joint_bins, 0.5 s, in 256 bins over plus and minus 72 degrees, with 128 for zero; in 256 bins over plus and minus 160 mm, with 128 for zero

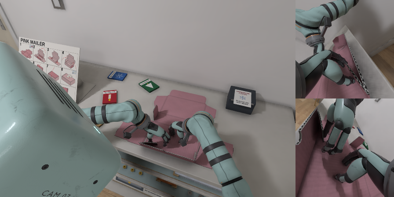R joints 47 29 -30 91 78 -84 10, 544 -79 15, 0 0 -100, 56 83 0, 37, tips 13 15 104, 18 64 105, 3 63 105. L joints 59 34 -54 96 88 -65 1, 479 -20 27, 2 -10 -99, -22 97 -10, 41, tips 11 -10 105, 18 -64 106, 3 -64 105. Torso joints 212. Base. Camera 41 -171 691, 68 30 -67, 38 -92 -3

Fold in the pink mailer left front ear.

128 128 128 128 128 128 128 112 128 129 128 128 128 128 128 129 128 128 128 128 128 128 128 128 111 129 124 127 128 128 128 128 128 128 128 128 128 128
